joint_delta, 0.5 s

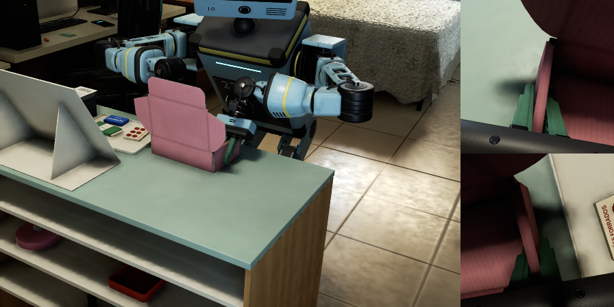R joints 127 22 -85 102 87 -94 80, 508 -56 25, 9 0 -100, -1 -100 0, 9. L joints 128 42 -96 130 47 -87 88, 535 155 25, 66 2 -75, -2 -100 -5, 11. Torso joints 259. Base. Camera 1739 851 726, -78 -44 -44, -50 86 3

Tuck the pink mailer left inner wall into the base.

R501499502499502501496491 L495486481498477485521498 T499 B500500500
